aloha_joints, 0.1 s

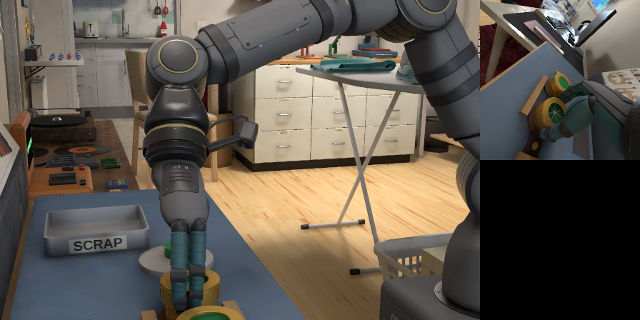R joints 27 23 34 92 24 60 -85, 489 80 62, 0 -1 -100, 19 98 -1, 60, tips 13 3 105, 17 76 106, 4 75 106. Torso joints 397. Camera 585 605 306, -26 -94 -23, -96 26 1
[0.468, 0.406, 0.601, 1.608, 0.416, 1.053, -1.485, 0.75, 0.013, 0.003, 0.105, 0.017, 0.076, 0.106, 0.004, 0.075, 0.106, 0.397]

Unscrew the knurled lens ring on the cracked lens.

[0.417, 0.139, 0.538, 1.913, 0.451, 0.619, -0.919, 0.75, 0.013, 0.003, 0.105, 0.017, 0.076, 0.106, 0.004, 0.075, 0.106, 0.397]
